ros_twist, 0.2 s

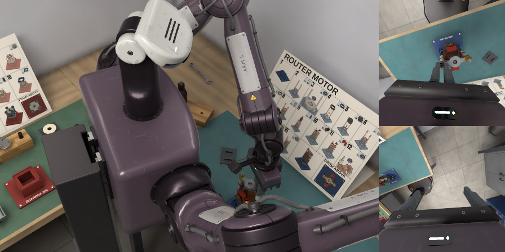R 368 -492 458, 0 0 -100, 0 -100 0, 110. L 342 -44 181, 0 0 -100, 8 100 0, 9. Base. Camera -113 -636 1269, 25 61 -75, 92 -39 0

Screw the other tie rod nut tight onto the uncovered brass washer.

right_twist: {linear: {x: -0.001, y: -0.002, z: 0.000}, angular: {x: 0.00, y: 0.00, z: 0.00}}
right_gripper: {position: 0.110}
left_twist: {linear: {x: -0.002, y: -0.001, z: -0.001}, angular: {x: -0.02, y: -0.03, z: -0.34}}
left_gripper: {position: 0.000}
cmd_vel: {linear: {x: 0.000, y: 0.000}, angular: {z: 0.00}}
